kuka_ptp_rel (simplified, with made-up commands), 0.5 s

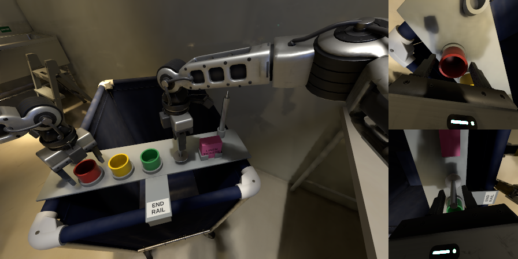R joints 102 1 -110 75 -73 75 -44, 460 46 134, -1 1 -100, -92 -40 0, 40. L joints 75 71 -86 111 -98 82 -82, 392 327 80, 0 -1 -100, 85 -53 0, 80. Torso joints 455. Base. Head 0 42. Camera 124 0 485, 74 0 -67, 0 -100 0

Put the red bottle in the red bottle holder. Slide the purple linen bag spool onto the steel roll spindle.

R: PTP_REL {A1 5.41, A2 0.43, A3 2.47, A4 -0.57, A5 4.41, A6 4.54, A7 -1.24}
L: PTP_REL {A1 10.32, A2 0.81, A3 4.12, A4 1.30, A5 8.27, A6 11.71, A7 0.15}
